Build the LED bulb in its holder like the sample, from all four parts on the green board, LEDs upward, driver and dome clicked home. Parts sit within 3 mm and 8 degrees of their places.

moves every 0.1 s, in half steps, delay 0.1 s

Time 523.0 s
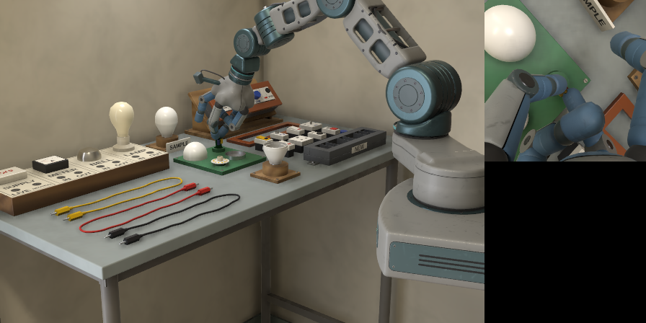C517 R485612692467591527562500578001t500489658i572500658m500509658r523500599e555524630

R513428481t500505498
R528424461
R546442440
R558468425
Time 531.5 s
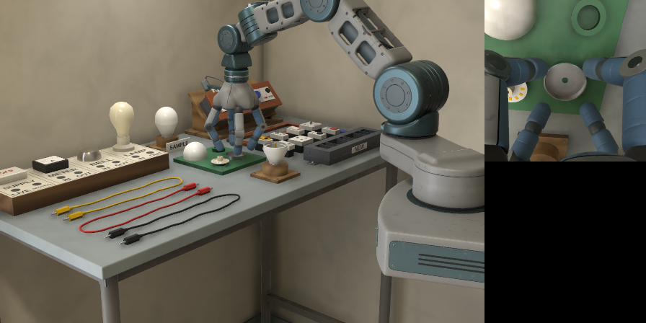C517 R495620677499600500599501514056t500462658i538500657m500538658r462500657e544529631

R500518500
R500512500
hold
hold
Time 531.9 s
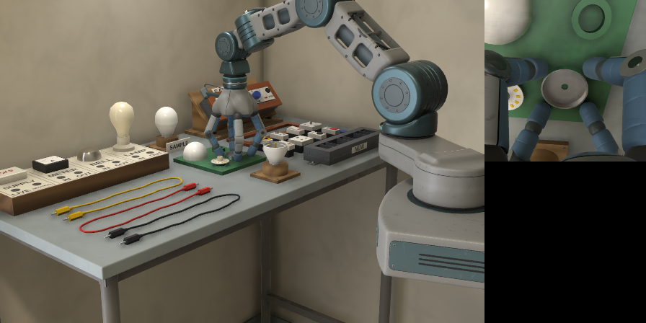C517 R496622677500600500599500514056t500462658i538500657m500537658r462500657e544530631

Rt500505500i495500500m500495500r505500500
hold
R498502499500500500500t500505500i495500500r505500500
Rt500505500i495500500m500495500r505500500
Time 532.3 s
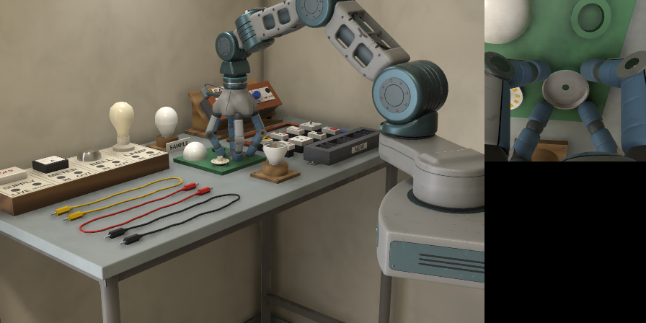C517 R496622677500600500599500514050t500466658i535500658m500535658r466500658e544530631

Rt500502499i497500499m500496499r503500499
Rt500505498i493500497m500491497r508500497
R500492500i492500497r508500497
R500468500
R504440495
